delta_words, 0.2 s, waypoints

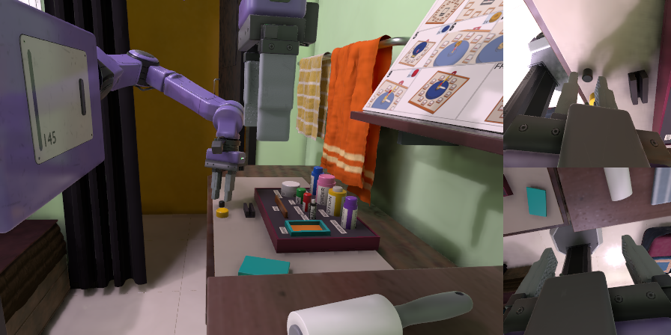R 14 35 337, 0 100 0, 14 0 -99, 94. L -68 289 811, -7 98 -16, 93 0 -38, 26. Base. Camera 333, 1 25 97, 100 -4 0

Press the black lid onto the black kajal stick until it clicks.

R right 0 L down 13 tipaway 0 B500500500
